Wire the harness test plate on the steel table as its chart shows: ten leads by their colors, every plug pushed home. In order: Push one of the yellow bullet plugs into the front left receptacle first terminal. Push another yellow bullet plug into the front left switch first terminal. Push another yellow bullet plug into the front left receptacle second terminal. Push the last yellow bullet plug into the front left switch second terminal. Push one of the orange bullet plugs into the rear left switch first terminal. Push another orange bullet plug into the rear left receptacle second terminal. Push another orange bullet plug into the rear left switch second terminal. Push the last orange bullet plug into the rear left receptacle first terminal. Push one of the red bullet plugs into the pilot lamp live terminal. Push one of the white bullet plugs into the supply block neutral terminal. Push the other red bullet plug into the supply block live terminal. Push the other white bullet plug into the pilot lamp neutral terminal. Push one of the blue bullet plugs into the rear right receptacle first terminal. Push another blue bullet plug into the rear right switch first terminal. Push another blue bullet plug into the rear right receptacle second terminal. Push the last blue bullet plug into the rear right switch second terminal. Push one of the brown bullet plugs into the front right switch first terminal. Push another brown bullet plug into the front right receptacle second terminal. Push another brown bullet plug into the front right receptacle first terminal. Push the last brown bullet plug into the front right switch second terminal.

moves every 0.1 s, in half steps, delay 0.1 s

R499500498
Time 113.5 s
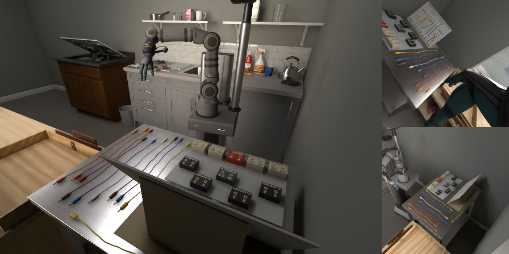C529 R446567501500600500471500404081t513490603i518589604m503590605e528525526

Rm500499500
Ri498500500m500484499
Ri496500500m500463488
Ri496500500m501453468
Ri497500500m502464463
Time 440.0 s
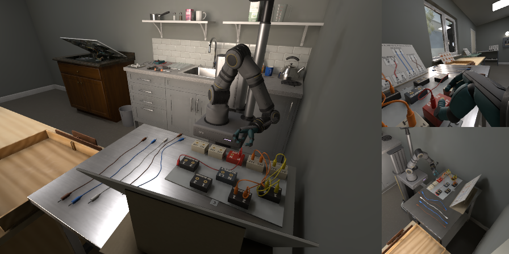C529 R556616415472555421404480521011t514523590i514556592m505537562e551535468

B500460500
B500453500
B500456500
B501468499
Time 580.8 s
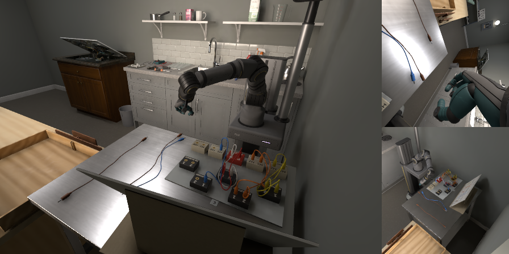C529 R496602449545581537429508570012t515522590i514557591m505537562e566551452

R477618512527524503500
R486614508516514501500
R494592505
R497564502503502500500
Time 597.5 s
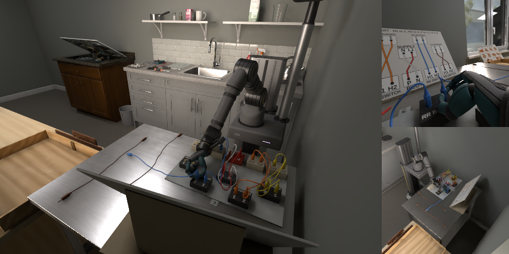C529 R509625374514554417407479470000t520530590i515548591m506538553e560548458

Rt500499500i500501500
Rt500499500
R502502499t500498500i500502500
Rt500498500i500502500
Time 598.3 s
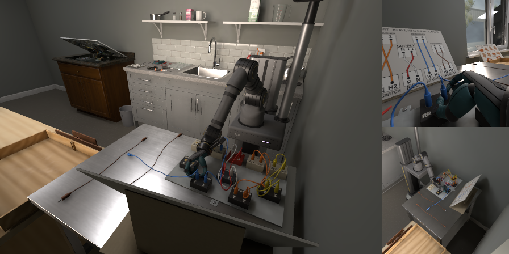C529 R509625374515555418407480470012t518522590i515557592m506537557e561547459

Rt496500500m500500505
Rt496500500
Rt496500500
Rt496500500
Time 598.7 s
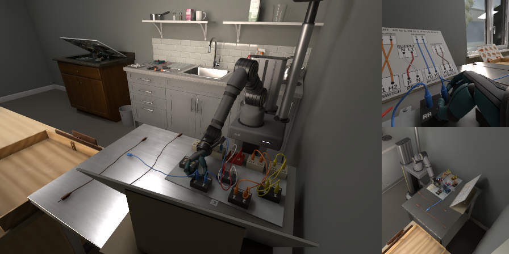C529 R509625374515555418407480470012t516523591i515556591m506537562e561547459

Rt496500500m500500501
Rt496500500
Rt495500500
hold
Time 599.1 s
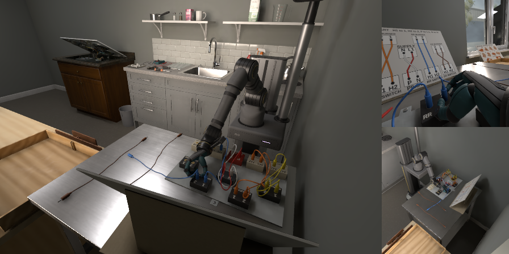C529 R509624374515555418407481470011t515523591i515556591m506537562e561547459

hold
R494490516
R492474533e499476530
R487446547501498502500t496499500
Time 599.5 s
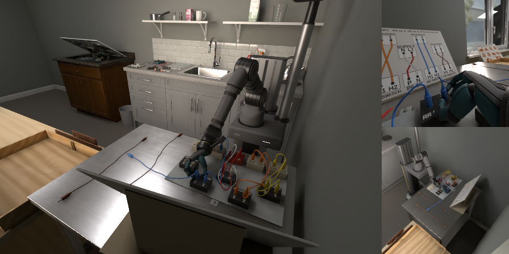C529 R509623376515555418407481470011t512523590i515556591m506537562e561546460

R486424545500494503500t501499500
R479424525505486506500t503500500
R474442501508478511500
R461464484516468516500
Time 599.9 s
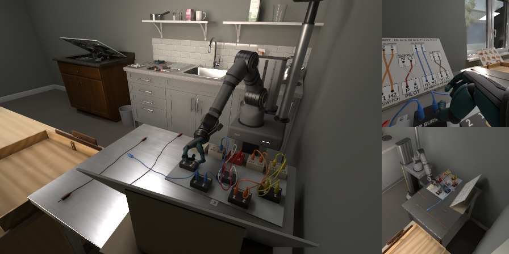C529 R505612381519558421410478463012t513522591i515556591m506537562e562540468

R449482480524460522500t501500500
R433490492536458526500
R420494508545458532500
R406494531559464537500
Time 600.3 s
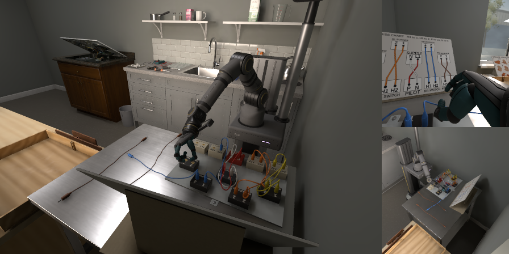C529 R495610380526574438425475439012t514522591i515556591m506537562e556544468

R395496549566470541500
R379496565572478545500
R368496577577486548500
R357498588579492554500
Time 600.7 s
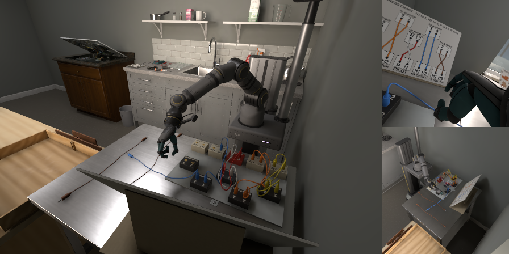C529 R478610389513594469438484423012t514522591i515556591m506537562e552551463

R349498599579498559500
R345500599577502565500
R346502598575506569500
R363514584565506566500
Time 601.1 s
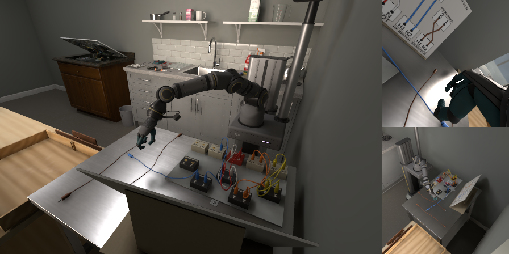C529 R450611408476596516441498420012t514522591i515556591m506537562e545564459

R386528567556506561500
R417548545539502548500
R442560529527502535500
R469558515515500521500
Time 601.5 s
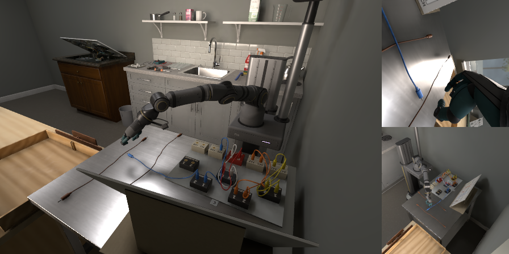C529 R436616416455582535439501421012t514522591i515556591m506537562e541575458

R484546509
R495528504
hold
hold
